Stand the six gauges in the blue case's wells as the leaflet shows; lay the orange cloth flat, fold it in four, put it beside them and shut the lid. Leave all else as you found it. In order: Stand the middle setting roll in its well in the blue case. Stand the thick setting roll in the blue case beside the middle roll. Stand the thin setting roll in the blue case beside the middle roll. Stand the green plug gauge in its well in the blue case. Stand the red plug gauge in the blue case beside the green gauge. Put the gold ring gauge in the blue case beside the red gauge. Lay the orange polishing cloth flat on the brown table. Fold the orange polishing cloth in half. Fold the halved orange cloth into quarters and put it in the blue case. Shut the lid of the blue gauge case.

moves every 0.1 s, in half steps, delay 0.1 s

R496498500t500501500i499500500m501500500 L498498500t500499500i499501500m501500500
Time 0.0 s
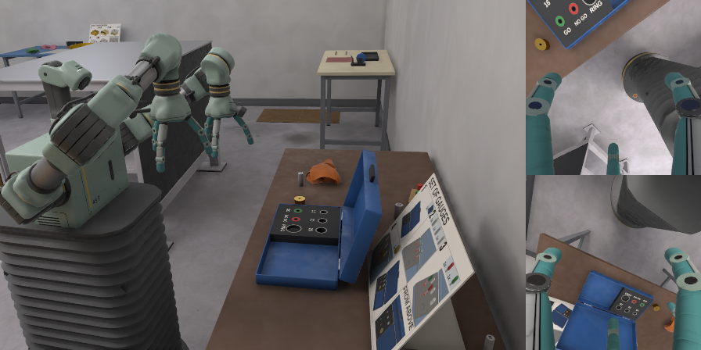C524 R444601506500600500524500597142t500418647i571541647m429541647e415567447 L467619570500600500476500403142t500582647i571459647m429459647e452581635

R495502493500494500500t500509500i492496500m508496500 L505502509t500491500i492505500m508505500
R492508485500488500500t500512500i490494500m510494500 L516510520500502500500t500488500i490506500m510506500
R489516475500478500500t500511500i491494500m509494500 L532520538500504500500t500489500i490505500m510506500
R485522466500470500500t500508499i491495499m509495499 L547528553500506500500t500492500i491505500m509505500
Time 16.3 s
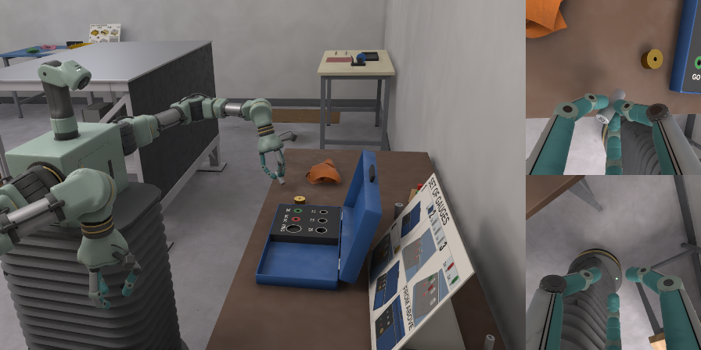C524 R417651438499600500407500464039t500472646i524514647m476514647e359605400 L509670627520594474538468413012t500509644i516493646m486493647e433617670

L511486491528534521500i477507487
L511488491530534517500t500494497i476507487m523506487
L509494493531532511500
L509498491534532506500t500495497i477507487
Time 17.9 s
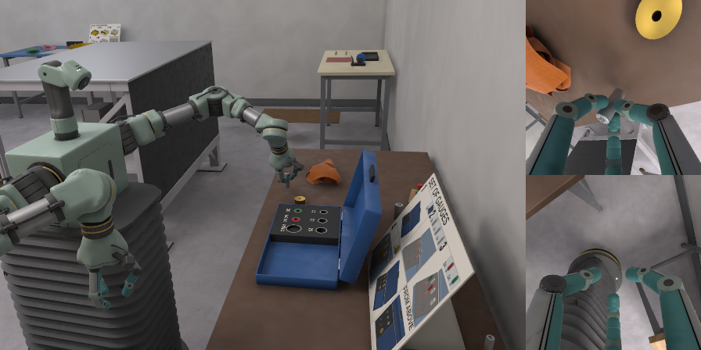C524 R417651438500600500407500464039t500472646i524514647m476514647e359605400 L516673624515589542470545416012t500510644i516492646m486493647e455604645

Lt500497499i475505487
hold
Lt500498499m525504486
hold
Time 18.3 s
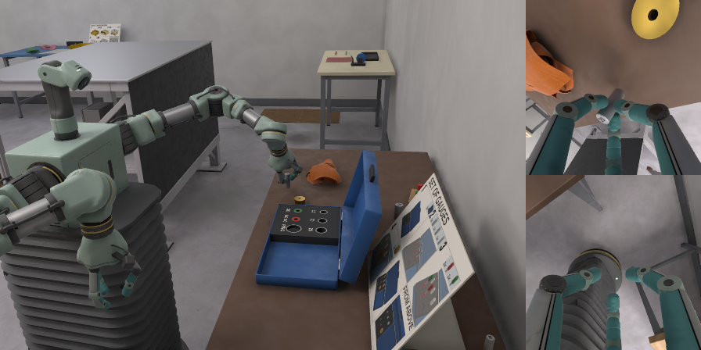C524 R417651438500600500407500464039t500472646i524514647m476514647e359605400 L516673624517589543468547417012t500509645i516492646m486493647e455604644

Li475505486
hold
L498498502
L498498504
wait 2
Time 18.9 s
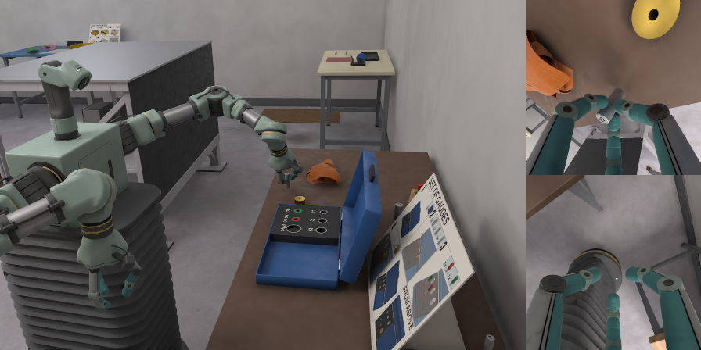C524 R417651438500600500407500464039t500472646i524514647m476514647e359605400 L516674624517589543468546417013t500510644i516492646m486493647e455604645

Lm525505486
Lt500499499
hold
L496498498504500498500t500499500
L496498498508500497500
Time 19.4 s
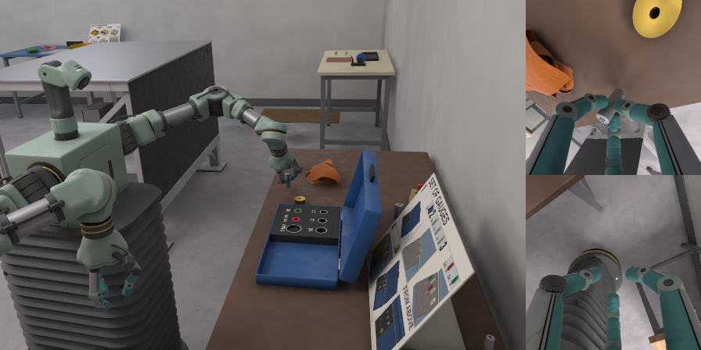C524 R417651438500600500407500464039t500472646i524514647m476514647e359605400 L516674624517589543468546417013t500510644i516492646m486493647e455604645

L496502496513502495500
L496508496513502495500
L496516496511502495500
L498520498
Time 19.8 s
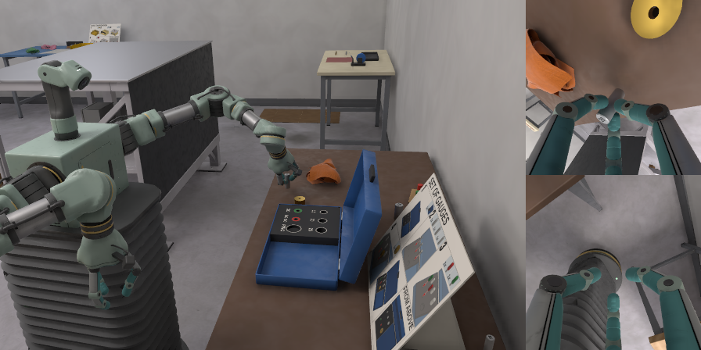C524 R417651438500600500407500464039t500472646i524514647m476514647e359605400 L515675624519585549469553421013t500510645i516492646m486493647e457604642

L498516500
hold
hold
L498498500
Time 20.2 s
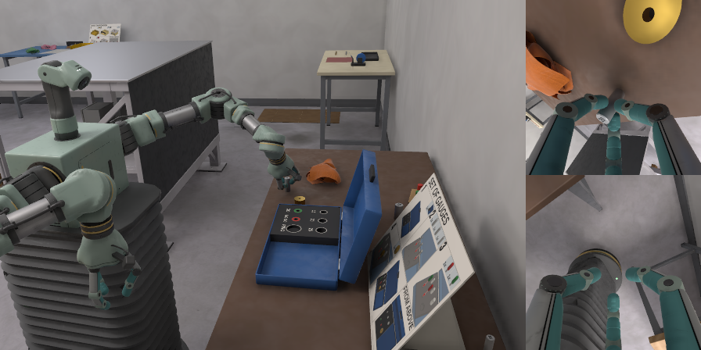C524 R417651438499600500407500464039t500472646i524514647m476514647e359605400 L515678623520584551469555422013t500510645i516492646m486493647e457606642

hold
Li474505486
hold
Li480504490m519504490
Lt500499500i493501497m507501497
Lt500501500i501500500m499500500
Lt500502500i502499500m498499500
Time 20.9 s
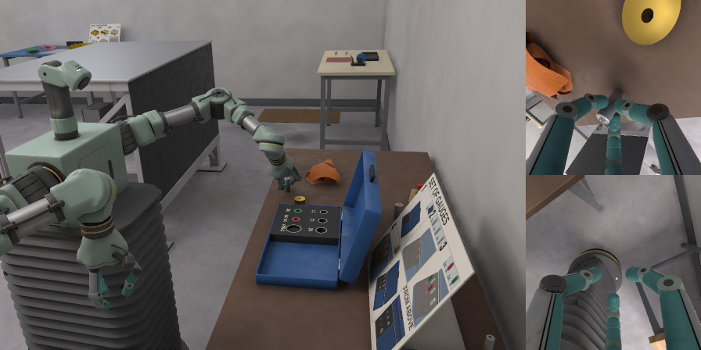C524 R417651438500600500407500464039t500472646i524514647m476514647e359605400 L516678623520584551469554422013t500510645i516492647m486493647e457606642

Lt500504500i502498500m498498500
Lt500505500i503497500m497497500
L498498502t500514501i510493500m491493500
Lt500514502i508494500m492495500
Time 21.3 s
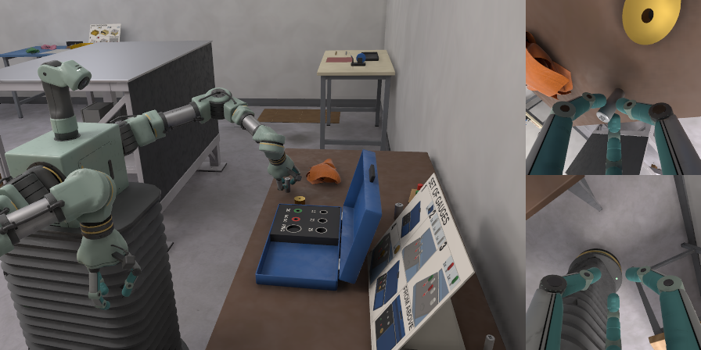C524 R417651438500600500407500464039t500472646i524514647m476514647e359605400 L515678623520584551469554422022t500515645i519490647m482491647e457606642

Li504497500
Lm498498500
L498494502t500502500
L498480502498500500500
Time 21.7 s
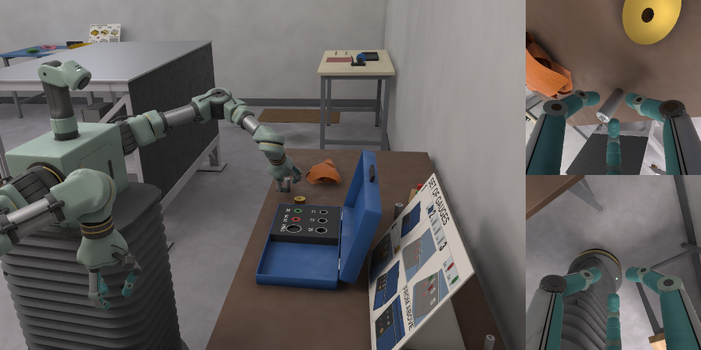C524 R417651438500600500407500464039t500472646i524514647m476514647e359605400 L516678623520584551469554422040t500527647i525486647m475486647e457606642

L498464502496500502500
L500456504485500504500
L501458506475500509500
L503464510464500512500
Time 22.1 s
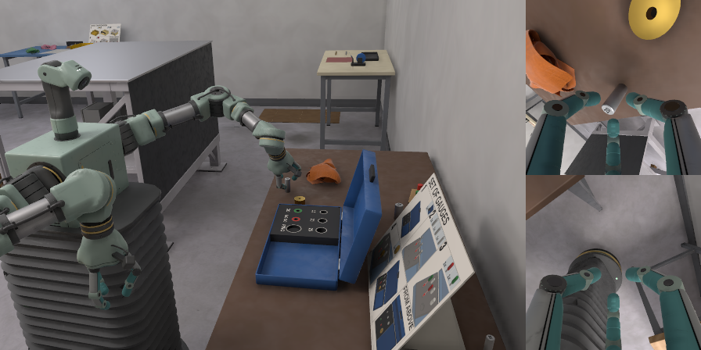C524 R417651437500600501407500464039t500472646i524514647m476514647e359605400 L516673623519587547468550419041t500528647i525486647m476486647e455603644

L503470512460500516500
L502472514458500516500
L502474514460500516500
L503474512460500516500
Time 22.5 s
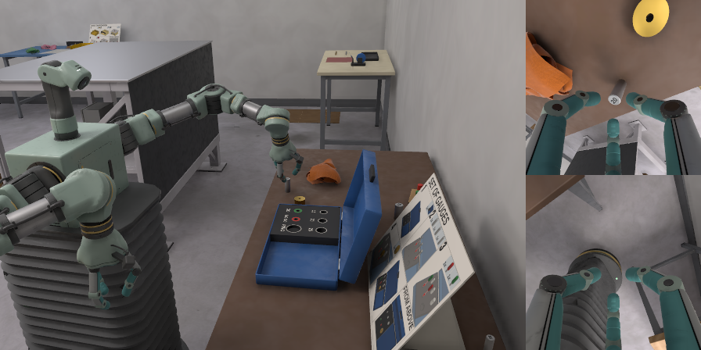C524 R417651438500600500407500464039t500472646i524514647m476514647e359605400 L516668625511595528465530411041t500528647i525486647m476486647e452603649

L503476510462500514500
L501480508468500513500
L499486506477500508500
L500492504487500505500
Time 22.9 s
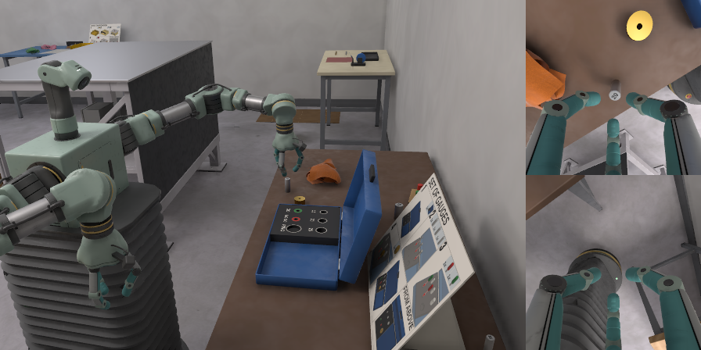C524 R417651438500600500407500464039t500472646i524514647m476514647e359605400 L517665626502600505464506407041t500528647i525486647m476486647e450604651

hold
hold
hold
hold
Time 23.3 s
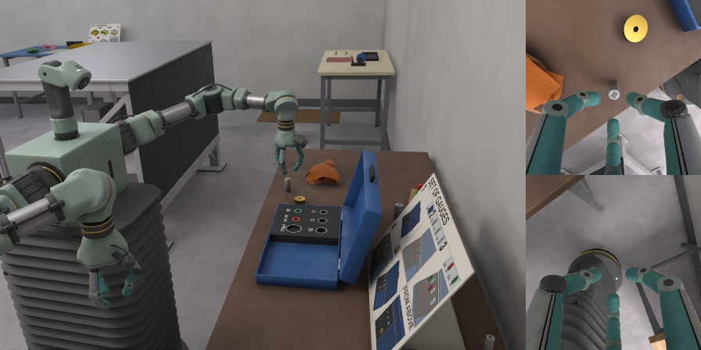C524 R417651438500600500407500464039t500472646i524514647m476514647e359605400 L517664626500600500463500407041t500528647i525486647m476486647e450604651

L498510498
L501524494
L503536494
L503538494
L500536498
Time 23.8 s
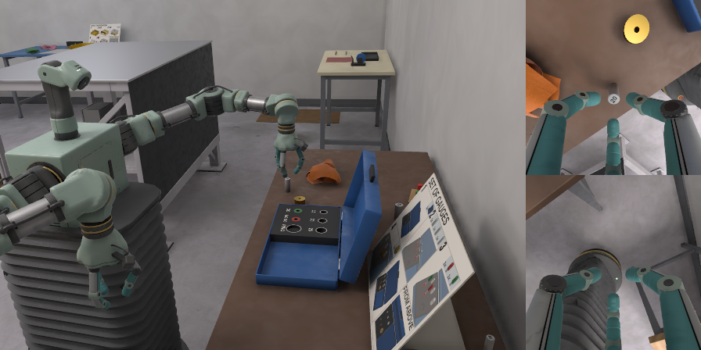C524 R417651438500600500407500464039t500472646i524514647m476514647e359605400 L517669625500600500463500407041t500528647i525486647m476486647e451607651

L498532500500500500500
L496520502
hold
L498500500
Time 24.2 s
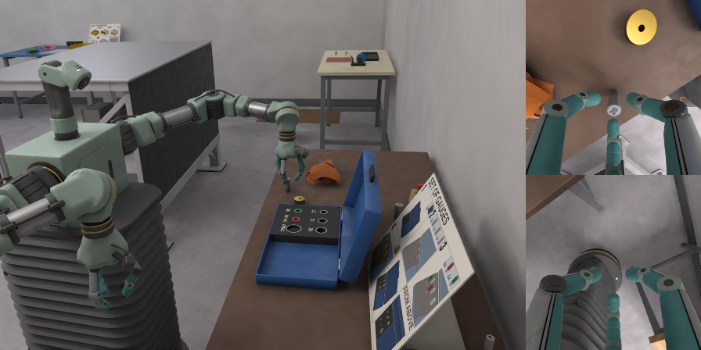C524 R417651438499600500407500464039t500472646i524514647m476514647e359605400 L517674625500600500463500407041t500528647i525486647m476486647e452609651

hold
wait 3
Lt500492500i492504500m508505500
Lt500488500i489506500m511507500
Lt500488500i489506500
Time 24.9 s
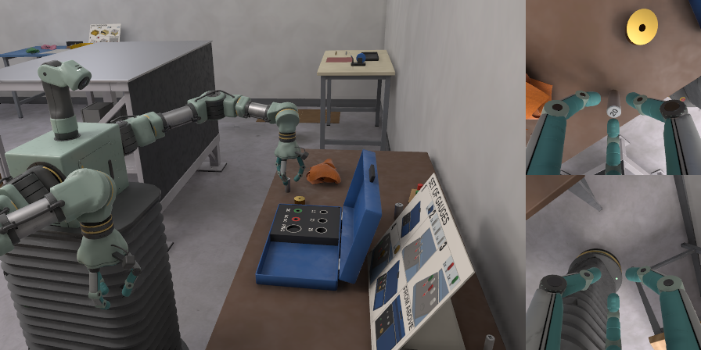C524 R417651438500600500407500464039t500472646i524514647m476514647e359605400 L517674625500600500463500407034t500525647i522488647m478487647e452609651

Lt500496499i494503498m506503498
Lt500493497i490505495m510506495
Li492504496
L498486500i494504498m507504497
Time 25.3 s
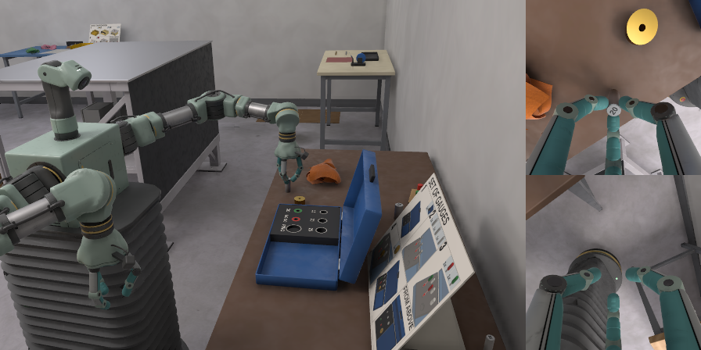C524 R417651438500600500407500464039t500472646i524514647m476514647e359605400 L517674625500600500463500407017t500517646i514492646m486492646e452609651

L498464500i494503498
L498436500m507504497
L496412500i494504497
L496406500m507505496
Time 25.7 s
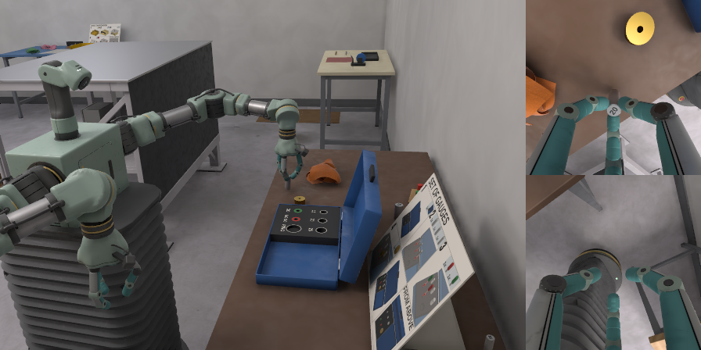C524 R417651438499600500407500464039t500472646i524514647m476514647e359605400 L518670625500600500463500407016t500516646i513492646m486492646e451607651

L496416500t500494498i493505496m508506496
L498440500t500493497i491505495m509506495
Lt500492497m510506495
Lt500492496
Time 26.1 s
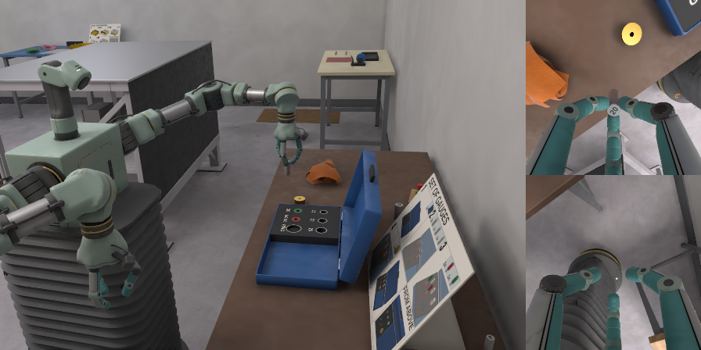C524 R417651438500600500407500464039t500472646i524514647m476514647e359605400 L517656625500600500463500407016t500516646i513493646m486492646e451600649

L498496502
hold
hold
L485496486500502500500
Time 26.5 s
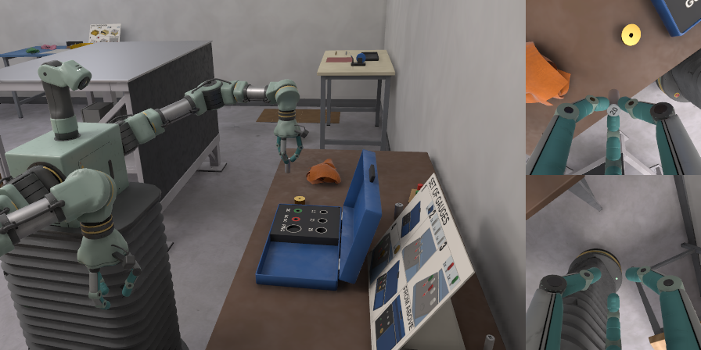C524 R417651438499600500407500464039t500472646i524514647m476514647e359605400 L517655625500600500463500407015t500516646i513492646m486492646e451599649

L471494469500506500500
L454492445500512500500
L441490429500516500500
L432490420500518500500
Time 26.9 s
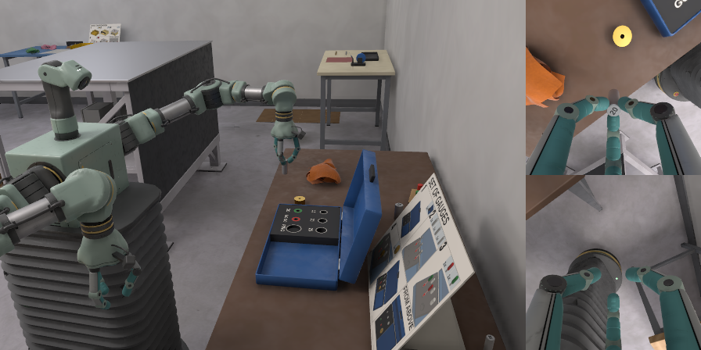C524 R417651438499600500407500464039t500472646i524514647m476514647e359605400 L513654619500600500459500409015t500516646i513492646m486492646e449599651

L428492418500520502500i492506496m509507495
L428492418500520502500
L432492420498518502500
L443490434498514500500
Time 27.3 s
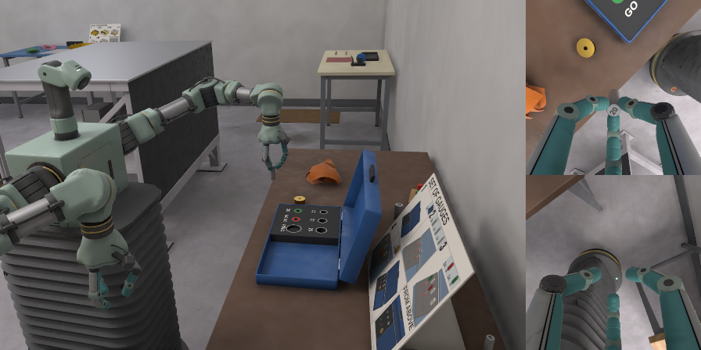C524 R417651438500600500407500464039t500472646i524514647m476514647e359605400 L501653605500600501449500414015t500516646i513493646m486492646e448598651

L455492449498512500500
L473494471
hold
hold
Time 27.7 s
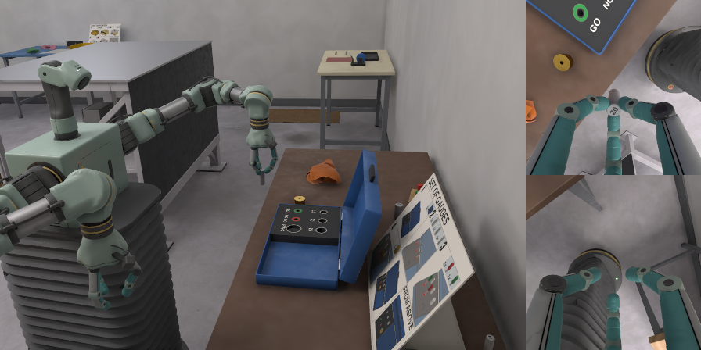C524 R417651438500600501407500464039t500472646i524514647m476514647e359605400 L494652596500600500443500418015t500516646i513493646m486492646e449597651

hold
hold
B499504496
B498510488
B498519478
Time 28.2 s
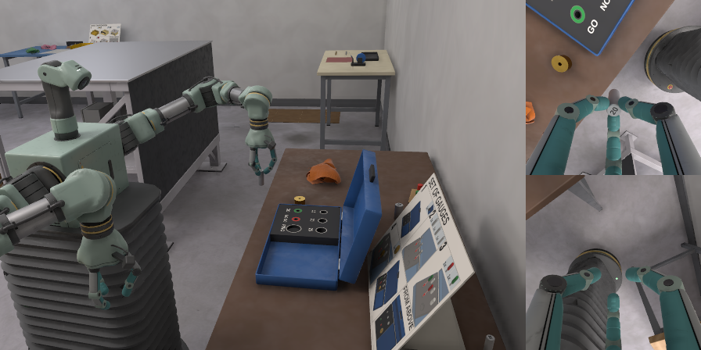C524 R416652438499600501406500465039t500472646i524514647m476514647e357605402 L494652596500600500443500418015t500516646i513493646m486492646e450597651

B497527469
B496534460
B495541452
B495547444
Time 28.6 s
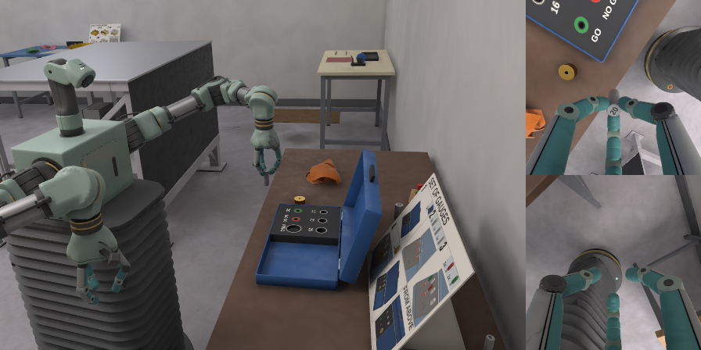C524 R409651443500600501404500473039t500472646i524514647m476514647e348605411 L499653595500600500436500423015t500516646i513493646m486492646e459598653

B495553438
L500498502 B495558432
B494563426
B494567421
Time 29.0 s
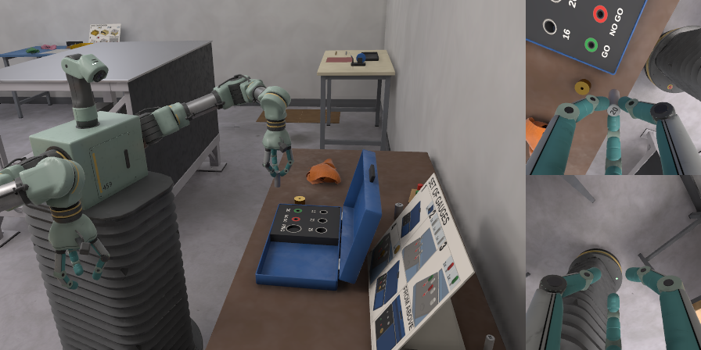C524 R394651457500600501401500490039t500472646i524514647m476514647e328605436 L509652590500600500424500435015t500516646i513493646m486492646e480598655

B494570418
B495572416
B495573415
B494573414
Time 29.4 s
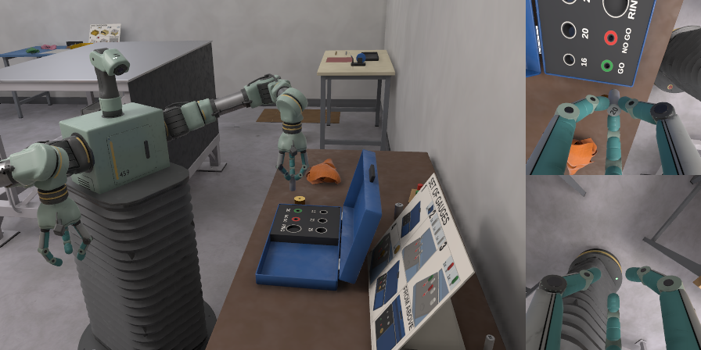C524 R376651482500600501401500516039t500472646i524514647m476514647e306605484 L522652580500600500410500457015t500516646i513493646m486492646e515597649

B494572415
B494571417
B495569419
B495566423
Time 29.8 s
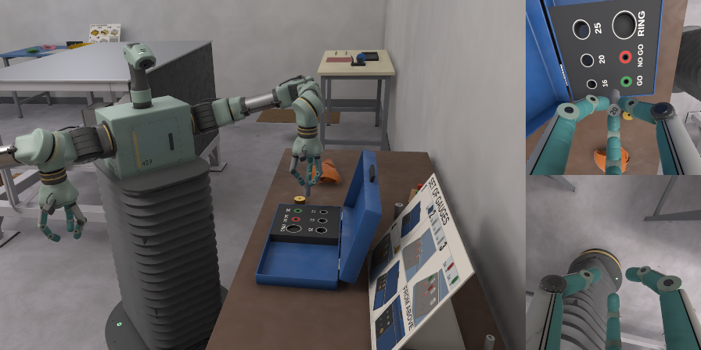C524 R368651505500600501407500537039t500472646i524514647m476514647e300605517 L531652570500600500403500478015t500516646i513493646m486492646e535598640

B495562427
B494557433
B495551439
B495545447
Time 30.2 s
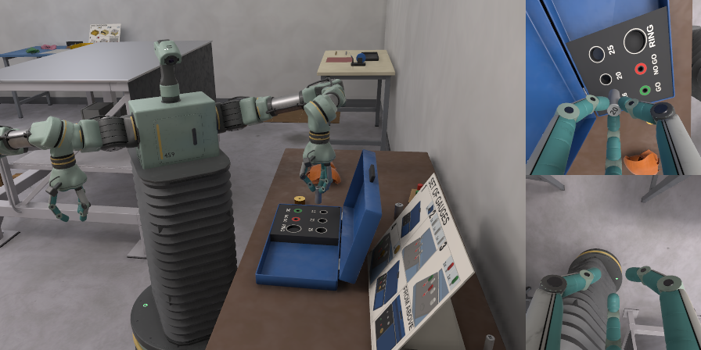C524 R364651529500600501417500556039t500472646i524514647m476514647e300605555 L538653558499600500400499499015t500516646i513493646m486492646e556598626

B496539455
Lt500492496i493506496m509508495 B496532463
B497524472
B497516481
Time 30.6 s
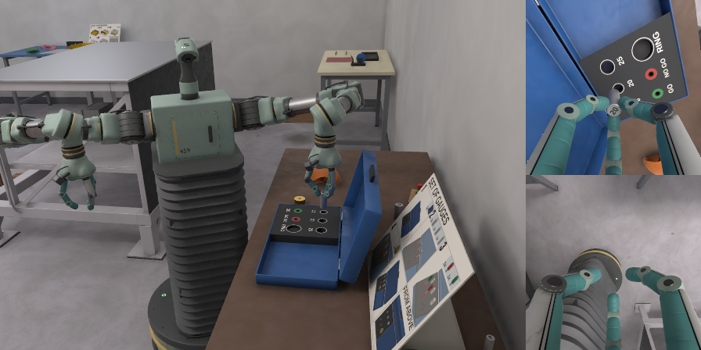C524 R365651545500600501426500567039t500472646i524514647m476514647e304605579 L541653550499600500401499513015t500516646i513493646m486493646e568597614

B499508490
hold
hold
hold
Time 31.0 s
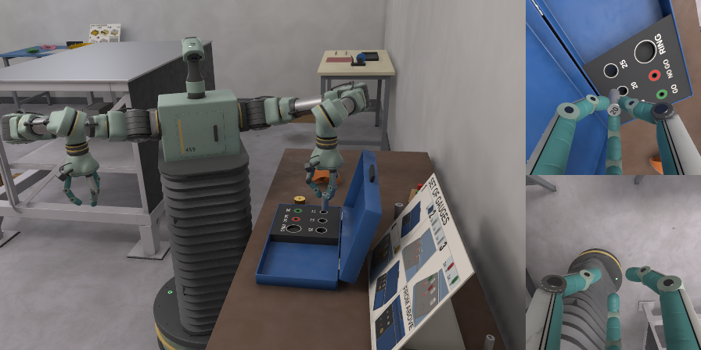C524 R365651549500600500428500569039t500472646i524514647m476514647e306605586 L541653547500600500401500516015t500516646i513493646m486493646e571597611

hold
hold
L500506516
L499516530500502500500
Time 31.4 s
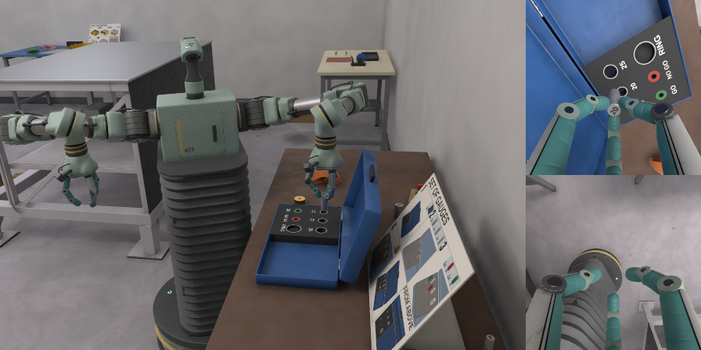C524 R365651549500600501428500569039t500472646i524514647m476514647e306605586 L541653547500600500401500516015t500516646i513493646m486493646e571597611

L499530544500504500500
L499538548
L500540538
L499538524500502500500
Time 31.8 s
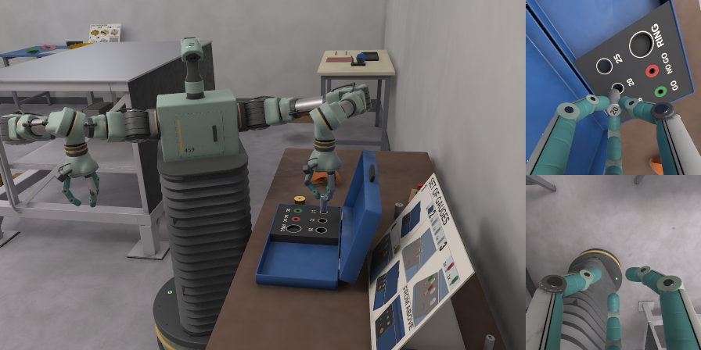C524 R365651549500600501428500569039t500472646i524514647m476514647e306605586 L541657553500600500402500518015t500516646i513493646m486493646e574600616

L499524510
L500512504
hold
hold
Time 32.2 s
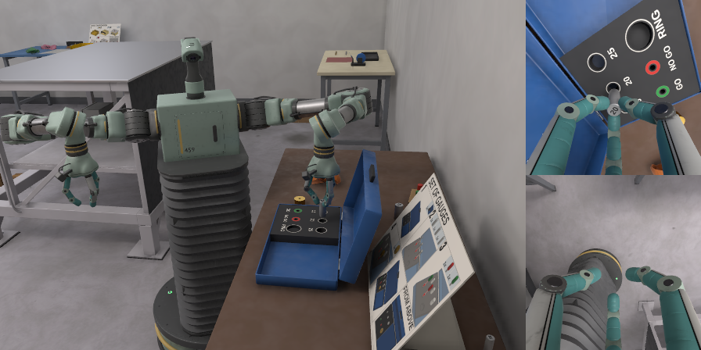C524 R365651549500600501428500569039t500472646i524514647m476514647e306605586 L541663556500600500402500519015t500516646i513493646m486493646e575604617

hold
L500504502
L498514500
L498520500
L498520500
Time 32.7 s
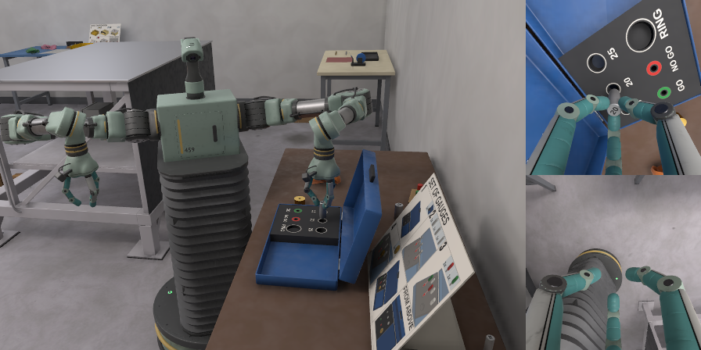C524 R365651549500600501428500569039t500472646i524514647m476514647e306605586 L541665556500600500402500518015t500516646i513493646m486493646e575605617

L500522502498500500500
L500526502
L500530502
L500528502
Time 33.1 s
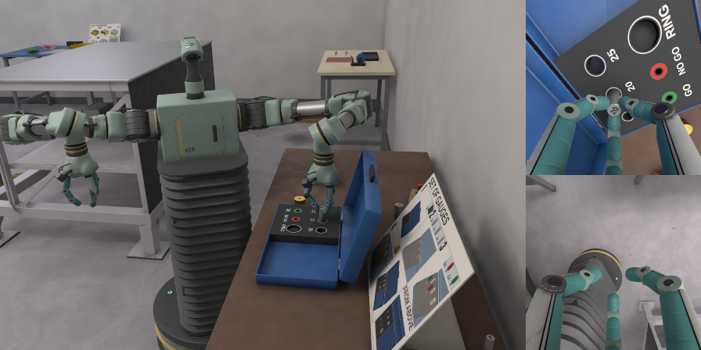C524 R365651549500600501428500569039t500472646i524514647m476514647e306605586 L541669556500600499402500518015t500516646i513493646m486493646e576606617

L500518502
hold
hold
hold
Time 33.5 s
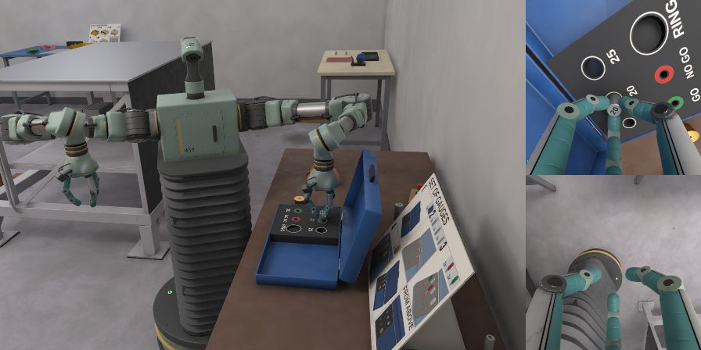C524 R365651549500600501428500569039t500472646i524514647m476514647e306605586 L541673555500600499402500518016t500516646i513493646m486493647e576608617

L500498502t500493497i495505497m506505497
Lt500498499i498502499m502502499
Lt500501500i501500500m499500500
Lt500502500i502499500m498499500
Lt500503500i503498500m497498500
Lt500504500i504498500m497498500
Lt500510500i509494500m491494500
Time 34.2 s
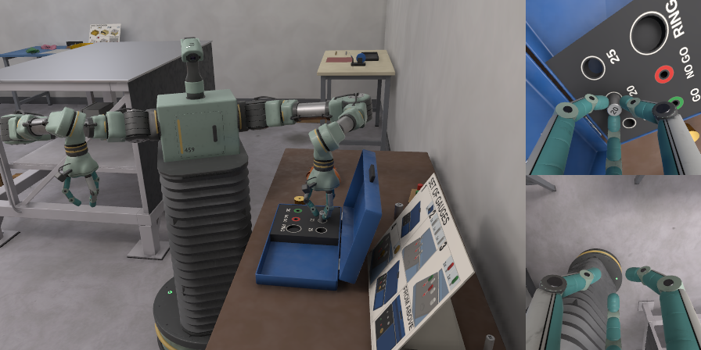C524 R365651549500600501428500569039t500472646i524514647m476514647e306605586 L541673555500600499402500518020t500519646i515492646m484492647e576608617

Lt500508500
hold
hold
Lm499499500
